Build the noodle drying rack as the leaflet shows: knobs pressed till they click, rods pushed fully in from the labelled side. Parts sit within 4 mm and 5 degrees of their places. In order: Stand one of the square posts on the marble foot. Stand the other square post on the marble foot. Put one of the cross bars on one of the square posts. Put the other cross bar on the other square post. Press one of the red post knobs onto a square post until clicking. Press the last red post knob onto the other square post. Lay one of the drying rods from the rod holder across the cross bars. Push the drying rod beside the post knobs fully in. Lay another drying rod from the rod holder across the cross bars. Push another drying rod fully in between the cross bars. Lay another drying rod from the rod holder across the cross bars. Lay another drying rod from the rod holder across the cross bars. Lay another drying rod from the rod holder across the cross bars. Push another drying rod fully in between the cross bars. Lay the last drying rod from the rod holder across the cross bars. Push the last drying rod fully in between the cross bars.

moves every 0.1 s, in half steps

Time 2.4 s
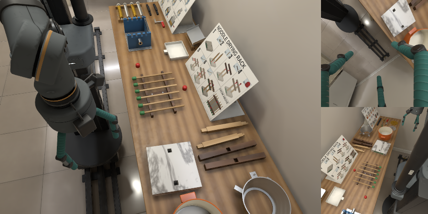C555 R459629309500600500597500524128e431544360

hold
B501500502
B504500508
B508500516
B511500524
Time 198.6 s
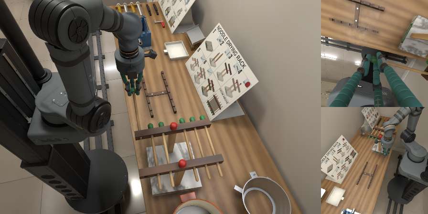C555 R480668385500600500595500467023e455563342

R511500445
R514500438
R514500438
R512500441
R512500448
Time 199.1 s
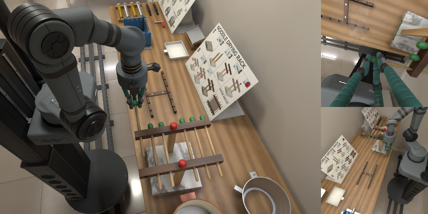C555 R484668368500600501594500467023e449563333

R511500457
R507500471
R505500482
R502500489
hold
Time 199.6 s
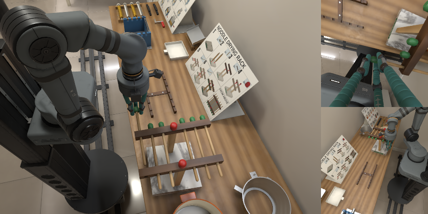C555 R485668362500600500594500467023e447563330

hold
hold
R499500497
R499502494498502499500
R499504490
R500504488496502500500
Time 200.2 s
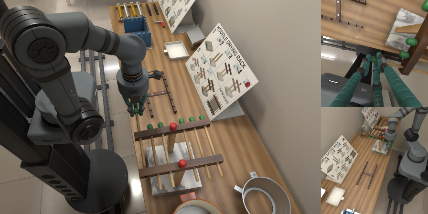C555 R485668361500600499594499467023e446563329

R499502487
R499500487
R499500487
R500500488
R501500487
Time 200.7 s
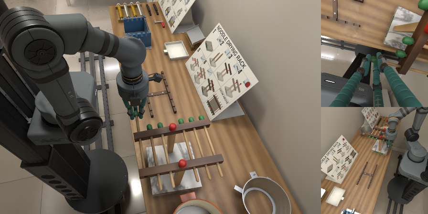C555 R485668358500600498594499467023e446563329

R503498488
R502498489
R500500488
R500500488
R502498489
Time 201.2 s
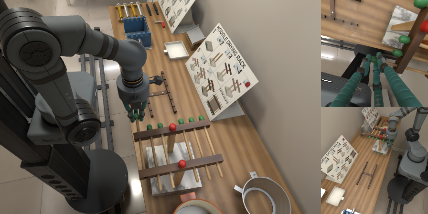C555 R486668355500600498594499466023e445563328

R503498488
R502500489
R501500491
hold
hold
hold
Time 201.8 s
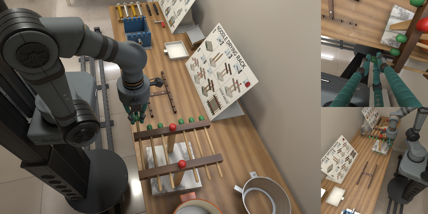C555 R486668353500600498594499466023e444563327

R501498506500502500500
R503496509500504500500
R503496509500504500500
R502496508500502500519
R501498506
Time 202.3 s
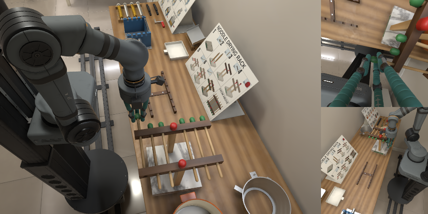C555 R487668355500600498593499464027e445563328

hold
hold
hold
hold
R498500503
R496500521503500499500
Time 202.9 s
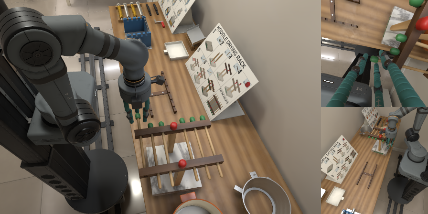C555 R487668355500600498593499464042e445563328

R495500542503498499489
R500498548
R512496541
R518496524
R518496509
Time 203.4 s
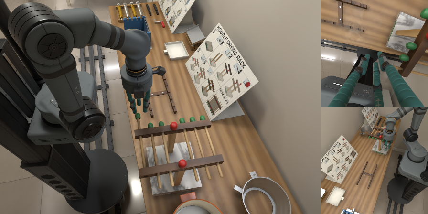C555 R488667365500600499594499465031e450563333

R512496500
hold
R500500500
hold
hold
R504500483500498500500
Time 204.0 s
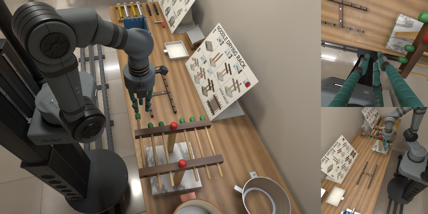C555 R490667365500600499594500465031e450563333

R506502468
R507502459
R508500458
R508500462
R507500467
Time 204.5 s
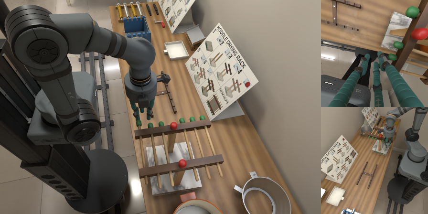C555 R492667355500600500594500466031e448563330

R506500473
R503500481
R501500491
hold
hold
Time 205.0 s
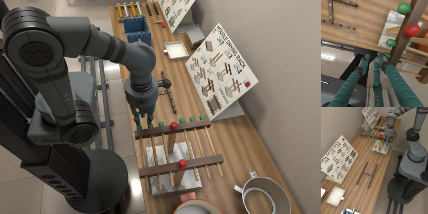C555 R492667351500600500594500466031e447563329

hold
R498500522
R504500543
R537500543
R575500531
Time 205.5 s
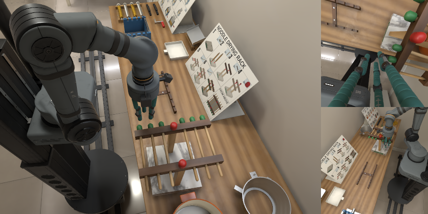C555 R495667358500600499594499466031e451563332

R594500520
R598500518e577518533
R598500518e575524527
R596500517
R595500518
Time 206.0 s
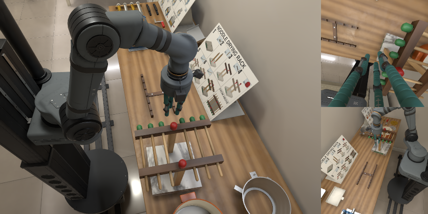C555 R519667362499600499594501466031e473568342

R594500517
R582500512
R565500506
R541500488
R520498472
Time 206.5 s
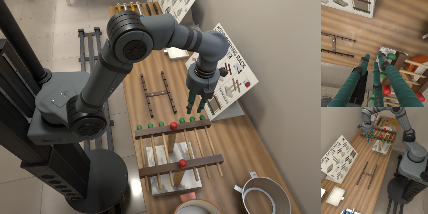C555 R541667364499600499594500466031e488574347

R507498471
R502498478
hold
hold
R500500500
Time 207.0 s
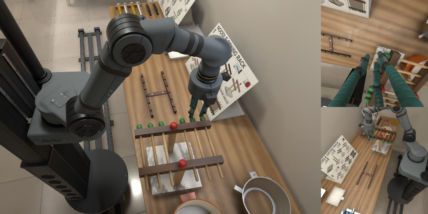C555 R542667360500600499594500466031e488574345

hold
hold
R496502521
R487502542500500500540
R461500539500500500540
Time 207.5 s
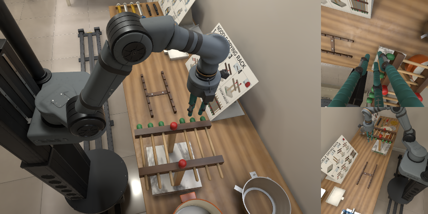C555 R541667364500600499594500466031e487574347

R432500521500500500540
R416500498500500500540
R414500485500500500535
R425502483
R441502481501502503500
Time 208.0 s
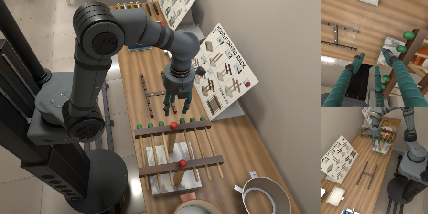C555 R520667365501600499594498466068e471567343

R469500475
R493500470501500503500
R503502473
R503502481
R502500489
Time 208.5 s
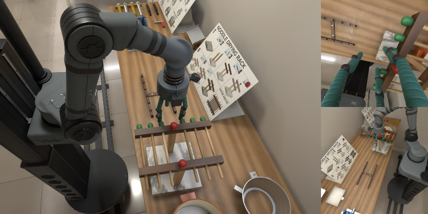C555 R516667359500600500594500465077e468566339

hold
hold
hold
hold
R497498524
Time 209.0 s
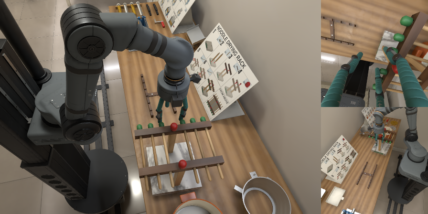C555 R517667358500600500594500465077e468566339

R494490543500500500540
R496462550500500500540
R501436543500500500540
R505424529500500500540
R509426520500500500539
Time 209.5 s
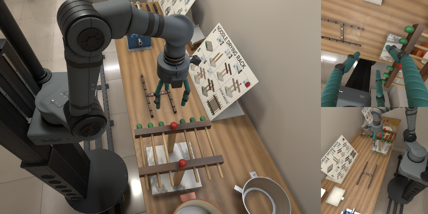C555 R516657368500600500594499465093e466565342

R509436513
R505448510
R505464508
R505478503
R502490501
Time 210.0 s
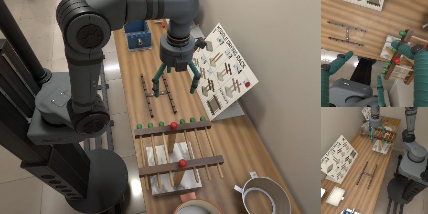C555 R518642371501600500594499465128e466564344

R500496500
hold
hold
hold
hold
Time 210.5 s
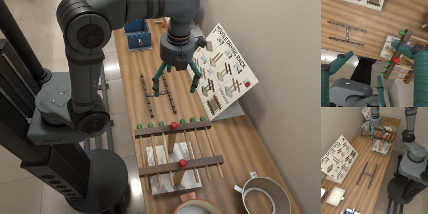C555 R518642371500600499594499465128e466564344

hold
hold
hold
hold
hold
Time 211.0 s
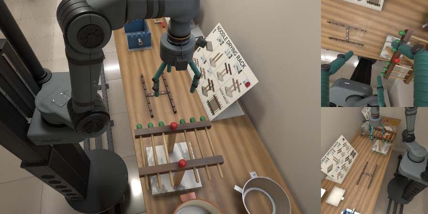C555 R518642371500600499594499465128e466564344

done
